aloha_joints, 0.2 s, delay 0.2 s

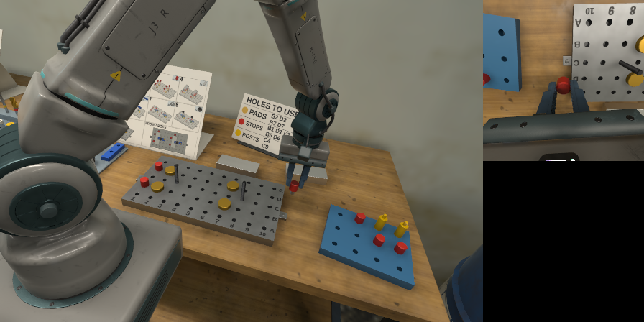R joints 41 36 -1 109 1 35 -46, 426 -323 121, 1 -1 -100, -7 100 -1, 22. Torso joints 592. Base. Camera -131 -283 552, 80 15 -58, 25 -96 9
[0.716, 0.625, -0.010, 1.903, 0.015, 0.604, -0.803, 0.20, 0.592, 0.000, 0.000, 0.000]

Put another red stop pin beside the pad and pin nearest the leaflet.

[0.514, 0.533, -0.014, 2.052, 0.028, 0.550, -0.598, 0.11, 0.592, 0.000, 0.000, 0.000]
